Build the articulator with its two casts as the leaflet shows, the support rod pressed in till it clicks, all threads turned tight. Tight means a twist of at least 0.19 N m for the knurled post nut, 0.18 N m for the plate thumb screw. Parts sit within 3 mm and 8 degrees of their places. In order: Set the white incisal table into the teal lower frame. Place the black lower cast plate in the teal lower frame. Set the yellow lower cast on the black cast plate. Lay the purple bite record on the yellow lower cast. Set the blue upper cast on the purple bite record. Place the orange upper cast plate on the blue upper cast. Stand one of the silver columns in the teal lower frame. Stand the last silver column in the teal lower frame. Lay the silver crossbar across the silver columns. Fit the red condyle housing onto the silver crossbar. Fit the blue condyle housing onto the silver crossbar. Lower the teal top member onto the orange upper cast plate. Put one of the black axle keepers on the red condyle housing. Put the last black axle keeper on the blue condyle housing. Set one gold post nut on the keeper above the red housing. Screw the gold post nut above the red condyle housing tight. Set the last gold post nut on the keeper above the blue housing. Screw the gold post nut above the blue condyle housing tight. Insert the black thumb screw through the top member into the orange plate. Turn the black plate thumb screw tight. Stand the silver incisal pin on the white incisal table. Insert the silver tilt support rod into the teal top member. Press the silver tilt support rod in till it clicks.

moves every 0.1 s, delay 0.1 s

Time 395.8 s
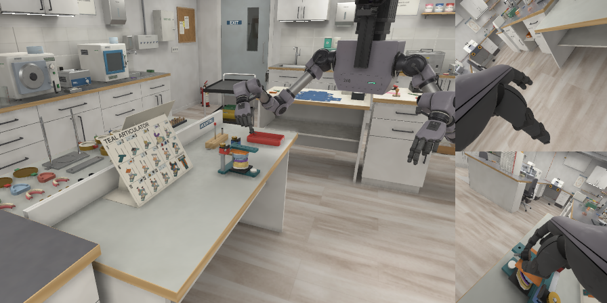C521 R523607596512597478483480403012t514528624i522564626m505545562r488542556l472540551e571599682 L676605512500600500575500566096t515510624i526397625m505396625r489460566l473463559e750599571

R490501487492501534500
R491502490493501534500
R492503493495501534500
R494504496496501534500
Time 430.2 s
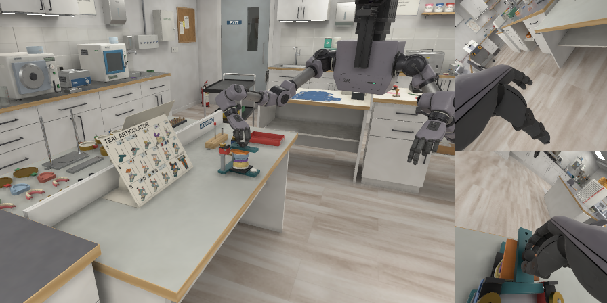C521 R515620589501600499551499414023t515525624i522564626m505564626r489540566l473538559e565580650 L676605512500600500575500566096t515510624i526397625m505396625r489460566l473463559e750599571

R501501501500549500500t501509498i500497499m500497498r500500498l500500498
R501500500500555500500t502516496i500496498m500495497r500500497
R501500499499558500500i500495499l500500497
R501500499499557501500i499494499m500492498r500500497
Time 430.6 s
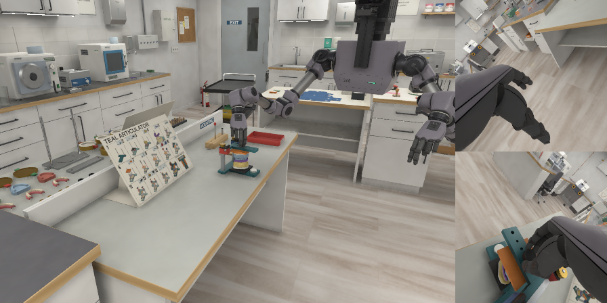C521 R515620589500600499475499403021t514529624i522564625m505565625r489540563l473538557e576598661 L676605512500600500575500566096t515510624i526397625m505396625r489460566l473463559e750599571

R500500499499558501500r500500497l500500498
R500500499500558500500i499493498m500492497l500500498
R500500499500559500500r500500497l500500498
R500500499501559500500
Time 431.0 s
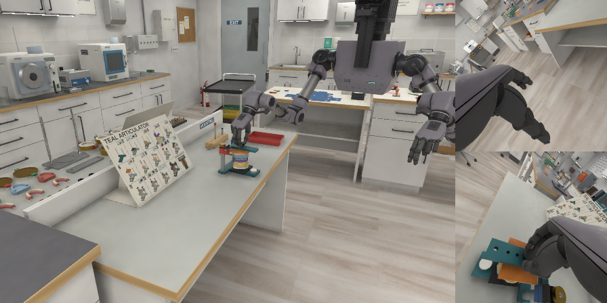C521 R515620589499600498412498453021t515528624i522564625m505565625r489540560l473538554e591605653 L676605512500600500575500566096t515510624i526397625m505396625r489460566l473463559e750599571

R500500499502559501500r500501497l500501498
R499500499502559500500
R500500499501559500500
R500500499501558500500r500501499l500501498
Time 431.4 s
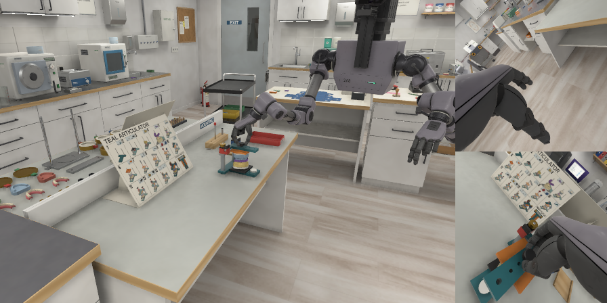C521 R514620589499600499406499534021t515528624i522564625m505564625r488541557l473539553e595597637 L676605512500600500575500566096t515510624i526397625m505396625r489460566l473463559e750599571

R500500500502554500500
R500500500502548500500
R500499500501529500500r500501499l500501499
hold
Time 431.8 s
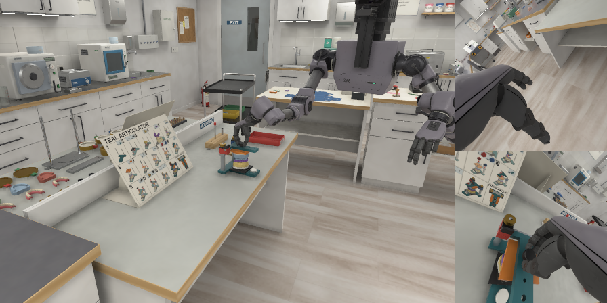C521 R514620589498600501438498578021t515528624i522564625m505564625r488542556l472540551e589581626 L676605512500600500575500566096t515510624i526397625m505396625r489460566l473463559e750599571

hold
hold
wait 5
Rt501506499i500497499m500496499
R500499500500497500500t499500500i500499500m500499500
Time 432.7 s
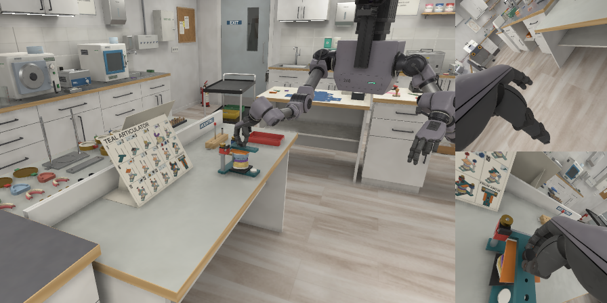C521 R514620589499600501438498578021t515528624i522564625m505565625r488543556l472540550e588581626 L676605512500600500575500566096t515510624i526397625m505396625r489460566l473463559e750599571

R501499500500481500500t500499500i500501500m500501500
R501500500500464500500
R501501500500451500500t500499500i500501500m500501500
R501500500500445500500i500501500m500502500
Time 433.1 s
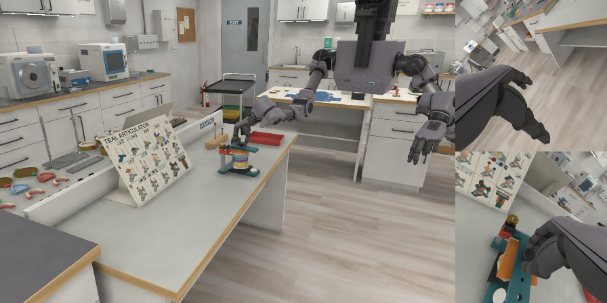C521 R514620589499600501415499552024t515527624i522566625m505566625r488543556l472540550e594593633 L676605512500600500575500566096t515510624i526397625m505396625r489460566l473463559e750599571

R501500501500443500500t500497500i500502500m500503500
R501500501500442500500t500498500i500502500
R500500501500441501500
R500499500500442501500i500502500m500501500r500498504l500498504
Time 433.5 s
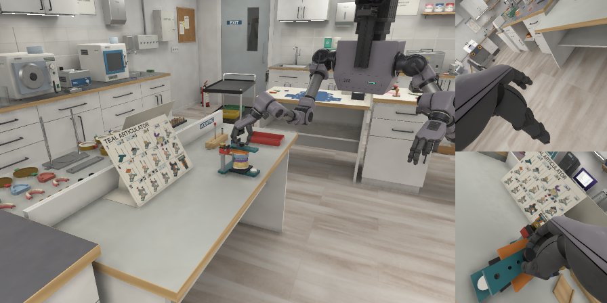C521 R515620589498600500408498462029t515524624i522568625m505569625r488543556l472540550e594604648 L676605512500600500575500566096t515510624i526397625m505396625r489460566l473463559e750599571

R500499500500442500500r500499505l501497505
R500499500500442499500r500500506l501498506
R500500501499442499500r500499506l500499505
R500500501499442498500l500500504
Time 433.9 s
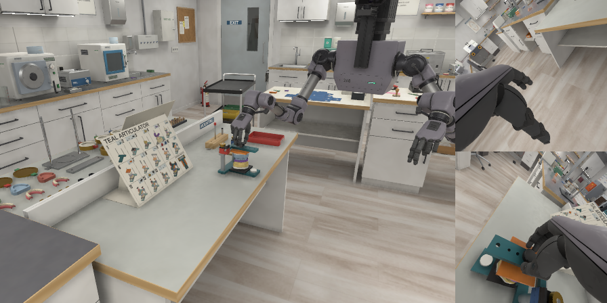C521 R515620589498600499466499406030t515524624i523570625m505569625r488541562l473537557e580601660 L676605512500600500575500566096t515510624i526397625m505396625r489460566l473463559e750599571

R499499502500441498500r500499503
R498499501500443499500r500500502
R499499501500448499500r500500501
R499499501500454499500
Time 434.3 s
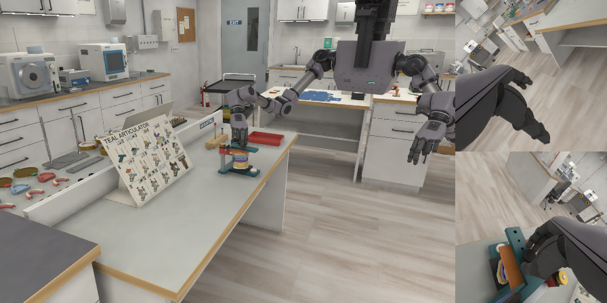C521 R515621589500600499537499407030t515524624i523570625m505569625r489540566l473537559e567585654 L676605512500600500575500566096t515510624i526397625m505396625r489460566l473463559e750599571

R500498500500470499500
hold
hold
hold
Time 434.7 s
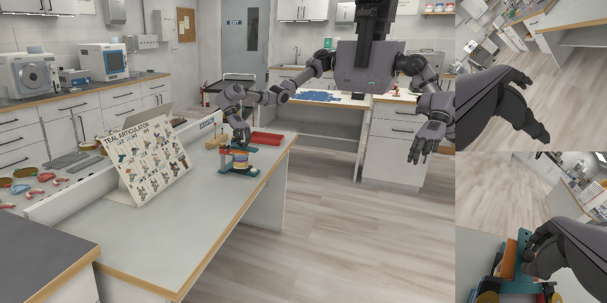C521 R515620590501600499567498426030t515524624i523570625m505569625r489540566l473537559e563575647 L676605512500600500575500566096t515510624i526397625m505396625r489460566l473463559e750599571

R500500500
R500500500500500500500
Rt500503500i500497500m500496500
R500500500t500505500i499495500m500495500
R500500500500501500500i499495500m500495500
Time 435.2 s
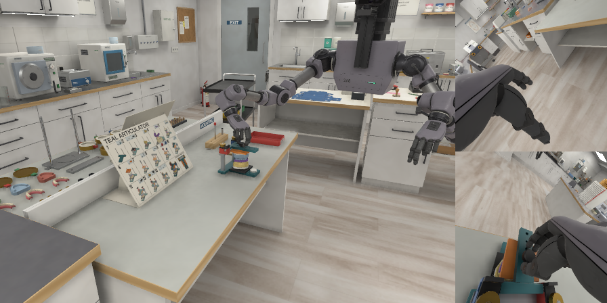C521 R515620589501600499567498426028t515525624i522568625m505568626r489540566l473537559e563575647 L676605512500600500575500566096t515510624i526397625m505396625r489460566l473463559e750599571

Rt500499500i499494500m500494500
R500501500500509500500t501502499i500499499m500498499
R500501500500527500500t501508498i500497499m500496498r500500499l500500499
R500501501500543500500t501515496i500496498m500496497r500500497l500500497
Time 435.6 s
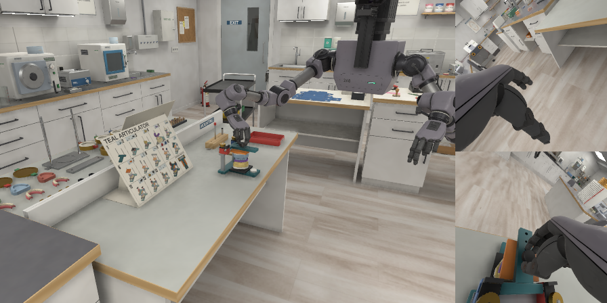C521 R515620589501600499553499415023t515526624i522564625m505564625r489540566l473537559e565582652 L676605512500600500575500566096t515510624i526397625m505396625r489460566l473463559e750599571

R501500500500553500500t501515496i500494498m500494497
R501500499500556500500r500500497
R501500499499557500500t502513497m500493497r500500497l500500498
R501500499499559501500l500500498
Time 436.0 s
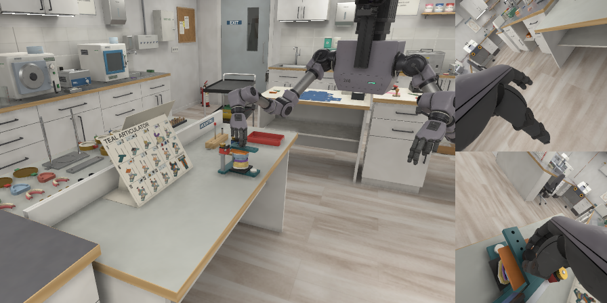C521 R515620589500600499488499401021t514528624i522564625m505565625r489540562l473537556e577599661 L676605512500600500575500566096t515510624i526397625m505396625r489460566l473463559e750599571

R500500499500559501500r500500497l500500498
R500500499500559501500r500501497l500501498
R500500499500558500500
R500500499501558500500r500501497l500501498
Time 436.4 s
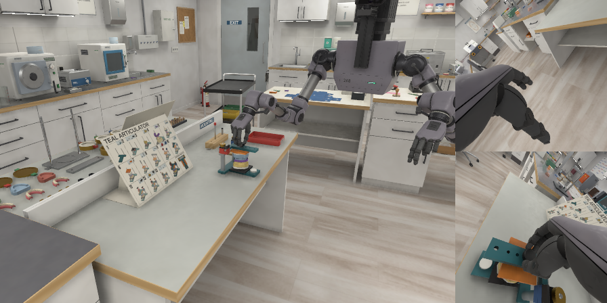C521 R515620589499600498418498443021t514529624i522564625m505565625r488541559l473538554e592605651 L676605512500600500575500566096t515510624i526397625m505396625r489460566l473463559e750599571

R499500499502559500500
R499500499502559501500
R500500499501558501500r500501499l500501499
R500499500501557500500
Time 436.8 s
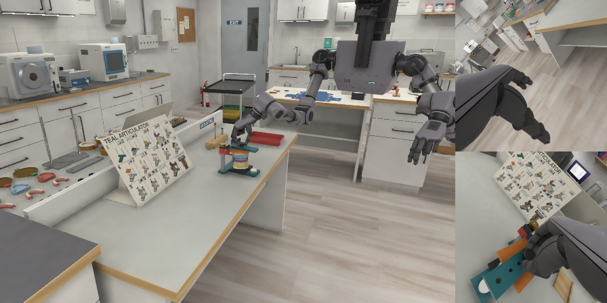C521 R514620589499600500406499533021t515529624i522564625m505565625r488542556l473539552e595595636 L676605512500600500575500566096t515510624i526397625m505396625r489460566l473463559e750599571

R499499500501552500500
R500499500501540500500
R500499501501520500500
hold
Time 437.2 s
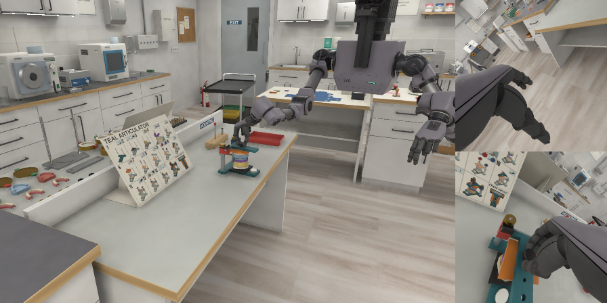C521 R514620589499600501437498578021t515529624i522565625m505565625r488543556l472540551e588581626 L676605512500600500575501566096t515510624i526397625m505396625r489460566l473463559e750599571

hold
hold
R500500500t501507498i500496499m500496499
R500500500500496500500t500501500i500499500m500499500
R500500500500481500500t500499500i500501500m500501500
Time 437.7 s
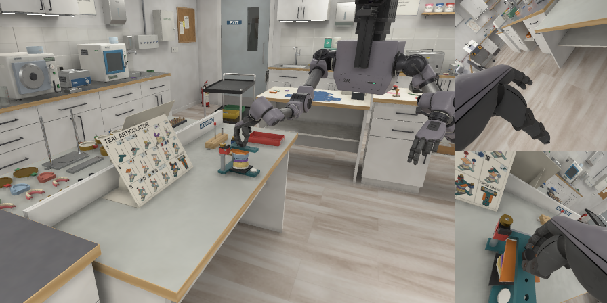C521 R514620589499600502438498578021t515528624i522565625m505565625r488543556l472540551e588581626 L676605512500600500575500566096t515510624i526397625m505396625r489460566l473463559e750599571

R501500500499464500500
R502501500499451500500t500499500i500501500m500501500
R501500500500445500500i500501500m500502500
R501500501500442501500t500498500i500502500m500503500
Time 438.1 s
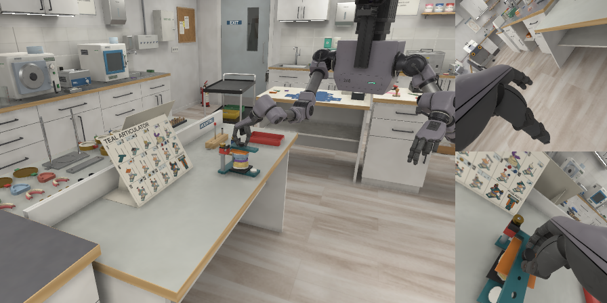C521 R515620589499600500406499535025t515527624i522567625m505567625r488543556l472540551e595597637 L676605512500600500575500566096t515510624i526397625m505396625r489460566l473463559e750599571

R501500501500441501500
R500500501500442500500r500499502l500499502
R500499500500442500500t500499500r500498504l500499503
R500499500500442500500t500499500i500501500r500499505l500499505
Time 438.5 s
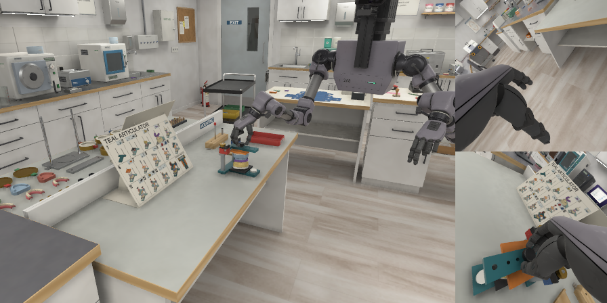C521 R515620589498600500412499453029t515525624i522568625m505569625r488542557l473539552e591605652 L676605512500600500575500566096t515510624i526397625m505396625r489460566l473463559e750599571

R501500501499442499500r500499506l500499505
R500500501499442499500r500499506l500499504
R499500501500442499500l500499503
R499499501500442499500r500500503
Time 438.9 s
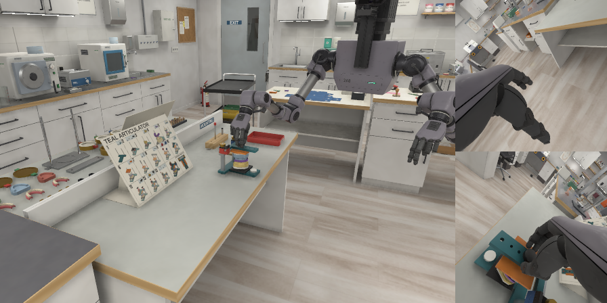C521 R515620589498600499476498403030t515524624i522569625m505569625r489540564l473538558e576599661 L676605512500600500575500566096t515510624i526397625m505396625r489460566l473463559e750599571

R499499501500442498500l500500501
R498499501500448498500
R499499500500453499500
R501498500500471499500
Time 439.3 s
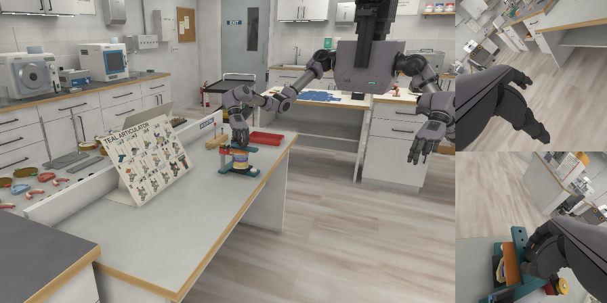C521 R514621589500600499552499415030t515524624i522569625m505569625r489540566l473537559e565580650 L676605512500600500575501566096t515510624i526397625m505396625r489460566l473463559e750599571

R501499500500488499500
R500501501500498500500
R500500500
hold
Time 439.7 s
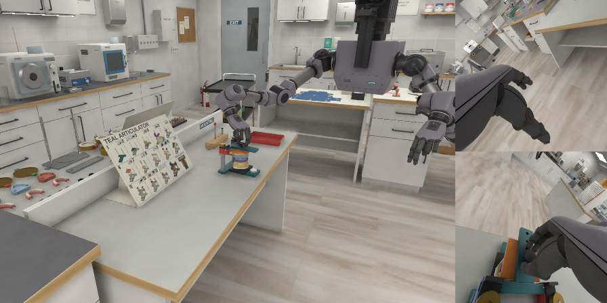C521 R515620590501600498567498426030t515524624i522569625m505569625r489540566l473537559e563575647 L676605512500600500575500566096t515510624i526397625m505396625r489460566l473463559e750599571

Rt500501500i500499500m500499500
Rt500504500i500496500m500495500
R500500500500501500500
Rt500504500i500496500m500495500
R500500500500503500500t500499500i500496500m500495500
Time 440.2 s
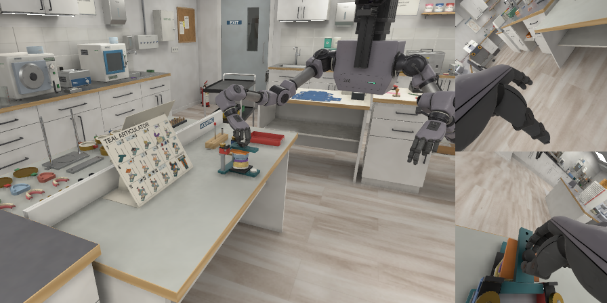C521 R515620590501600498566498425024t515526624i522566625m505566625r489540566l473537559e564576648 L676605512500600500575500566096t515510624i526397625m505396625r489460566l473463559e750599571

R500500500500518500500i500496500m500500499
R500501500500535500500t500504499i500499500m500499499
R501501501500548500500t501511497i500499499m500497498r500500498l500500498
R501500500500555500500t501515496i500496498m500493498r500500497
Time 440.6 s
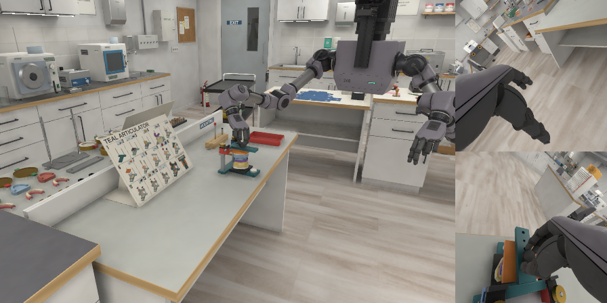C521 R515620589500600499538499407023t515526624i522564625m505565625r489540566l473537559e569590657 L676605512500600500575500566096t515510624i526397625m505396625r489460566l473463559e750599571

R501500499499557500500i499494498m500492498l500500497
R500500498499558500500i499493498m500492497r500500497
R500499499500559500500r500500497l500500498
R500499499500558500500t502512497l500500498
